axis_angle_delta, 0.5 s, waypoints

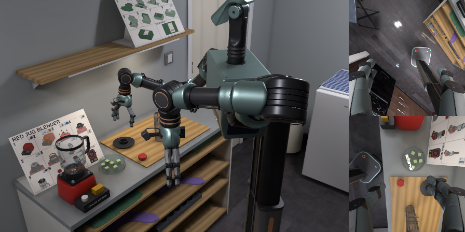R 501 -419 278, 11 3 -99, 74 -67 6, 87, tips 0 -54 146, 12 49 147, -12 50 147. L 314 325 506, 0 0 -100, 0 -100 0, 126, tips 0 75 145, 12 -74 147, -12 -74 147. Base. Camera 374 1247 1158, -7 -88 -46, -100 9 -2

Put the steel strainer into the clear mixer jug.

right position: -8.8 -11.3 -2.8; rotation: 0.06 0.25 0.97 31.9; gripper: 8.2; thumb: 0.0 0.5 0.0; index: 0.0 0.0 0.0; middle: 0.0 -0.1 0.0
left position: 0.0 0.0 0.0
base: 0.0 0.0 0.0
